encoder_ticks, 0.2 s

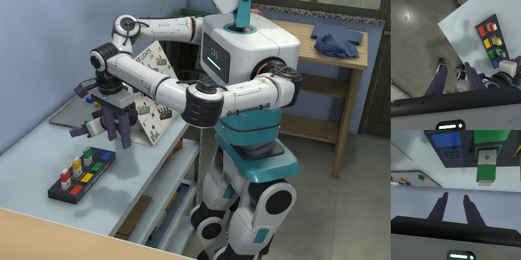R joints 96 5 -132 90 -119 97 -32, 540 -218 117, 47 -71 -52, 83 55 -1, 44. L joints 99 27 -88 86 -75 97 -91, 469 98 252, -12 -6 -99, 47 -88 0, 50. Torso joints 384. Base. Camera 708 1246 962, -33 -80 -50, -93 35 4
3139,2109,550,3076,697,3155,1684,44,3169,2350,1051,3027,1191,3152,1011,50,384,0,0,2048

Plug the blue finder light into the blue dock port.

3152,2195,574,3035,756,3127,1648,41,3130,2284,1075,2842,1268,3163,1017,50,384,0,0,2048
